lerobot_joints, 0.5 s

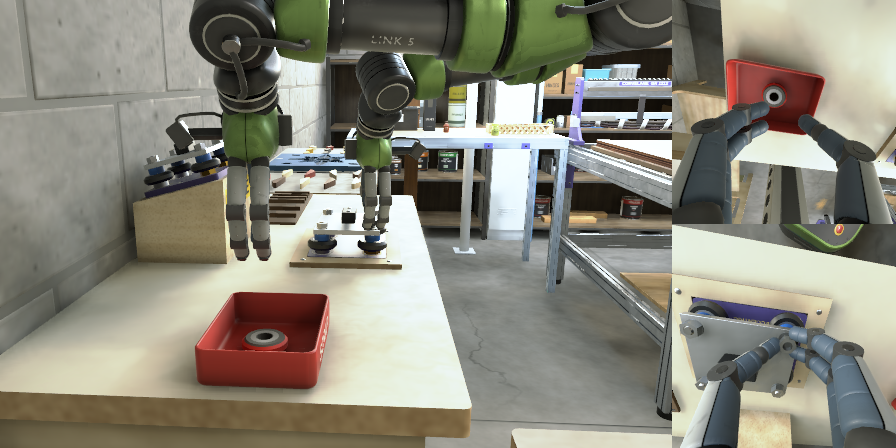R joints -33 23 59 -40 -85 -83, 548 2 68, 0 1 -100, -52 86 1, 7, tips 0 -11 145, 12 14 146, -12 12 146. L joints 25 19 75 40 -94 90, 562 367 125, 0 0 -100, 38 -93 0, 32, tips 0 25 145, 12 -25 146, -12 -25 147. Torso joints 829. Base. Camera 259 896 291, 36 -90 -24, -93 -37 0
{"right_j1.pos": -33.2, "right_j2.pos": 22.7, "right_j3.pos": 59.0, "right_j4.pos": -39.9, "right_j5.pos": -84.7, "right_j6.pos": -82.8, "right_grip.pos": 6, "right_thumb_x.pos": 0.0, "right_thumb_y.pos": -11.3, "right_thumb_z.pos": 144.6, "right_index_x.pos": 11.5, "right_index_y.pos": 14.1, "right_index_z.pos": 146.2, "right_middle_x.pos": -11.5, "right_middle_y.pos": 12.0, "right_middle_z.pos": 146.3, "left_j1.pos": 25.0, "left_j2.pos": 18.6, "left_j3.pos": 74.8, "left_j4.pos": 40.3, "left_j5.pos": -94.3, "left_j6.pos": 89.8, "left_grip.pos": 26, "left_thumb_x.pos": 0.0, "left_thumb_y.pos": 24.8, "left_thumb_z.pos": 144.9, "left_index_x.pos": 11.5, "left_index_y.pos": -24.5, "left_index_z.pos": 146.5, "left_middle_x.pos": -11.5, "left_middle_y.pos": -24.8, "left_middle_z.pos": 146.5, "t1.pos": 829.2, "forward.pos": 0.0, "left.pos": 0.0, "turn_left.pos": 0.0}

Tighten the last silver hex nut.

{"right_j1.pos": -29.0, "right_j2.pos": 39.6, "right_j3.pos": 30.3, "right_j4.pos": -15.9, "right_j5.pos": -106.5, "right_j6.pos": -23.4, "right_grip.pos": 0, "right_thumb_x.pos": 0.0, "right_thumb_y.pos": 3.1, "right_thumb_z.pos": 138.0, "right_index_x.pos": 11.5, "right_index_y.pos": 3.3, "right_index_z.pos": 142.3, "right_middle_x.pos": -11.5, "right_middle_y.pos": 1.2, "right_middle_z.pos": 142.0, "left_j1.pos": 25.0, "left_j2.pos": 18.6, "left_j3.pos": 74.7, "left_j4.pos": 40.3, "left_j5.pos": -94.3, "left_j6.pos": 89.8, "left_grip.pos": 26, "left_thumb_x.pos": 0.0, "left_thumb_y.pos": 24.9, "left_thumb_z.pos": 144.9, "left_index_x.pos": 11.5, "left_index_y.pos": -25.0, "left_index_z.pos": 146.4, "left_middle_x.pos": -11.5, "left_middle_y.pos": -24.6, "left_middle_z.pos": 146.5, "t1.pos": 829.1, "forward.pos": 0.0, "left.pos": 0.0, "turn_left.pos": 0.0}
